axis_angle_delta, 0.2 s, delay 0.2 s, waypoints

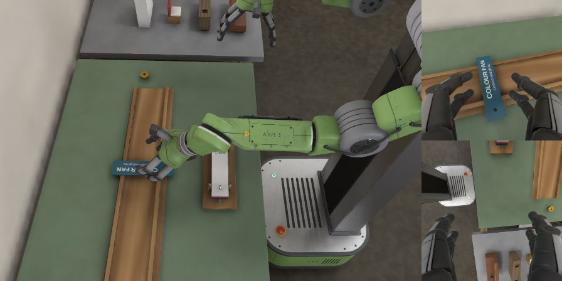R 344 -168 212, 10 9 -99, 99 -5 9, 126, tips 18 -74 147, 18 74 147, -18 74 147, -18 -74 147. L 605 148 77, 66 -19 -73, -27 -96 1, 68, tips 18 42 147, 18 -42 146, -18 -42 147, -18 42 147. Base. Camera 476 651 931, -3 -55 -84, -100 2 3

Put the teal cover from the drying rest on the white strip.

right position: 0.0 0.0 0.0; rotation: -0.02 -0.96 0.29 0.1; ring: 0.0 0.0 0.0
left position: 3.4 -0.1 -0.8; rotation: 0.02 -0.02 1.00 13.7; gripper: 6.8; thumb: 0.0 0.0 0.0; index: 0.0 0.0 0.0; middle: 0.0 0.0 0.0; ring: 0.0 0.0 0.0
base: 0.0 0.0 0.0
